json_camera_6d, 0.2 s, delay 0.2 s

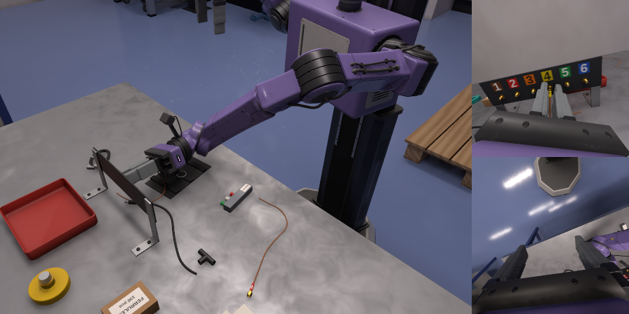R -69 -363 994, 1 78 63, 49 54 -68, 94. L -238 45 815, -73 44 -53, -63 -11 77, 14. Base. Camera 623, -1 -78 -63
{"right": {"position": [-0.069, -0.363, 0.994], "rotation": [0.870, -0.315, 0.380, 0.493, 0.543, -0.679], "gripper": 0.094}, "left": {"position": [-0.238, 0.045, 0.815], "rotation": [-0.283, -0.891, -0.354, -0.625, -0.108, 0.773], "gripper": 0.014}, "base": [0.000, 0.000, 0.000]}

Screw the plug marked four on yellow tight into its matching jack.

{"right": {"position": [-0.068, -0.363, 0.994], "rotation": [0.870, -0.315, 0.380, 0.493, 0.544, -0.679], "gripper": 0.094}, "left": {"position": [-0.239, 0.045, 0.814], "rotation": [0.420, -0.321, -0.849, -0.539, -0.841, 0.052], "gripper": 0.014}, "base": [0.000, 0.000, 0.000]}
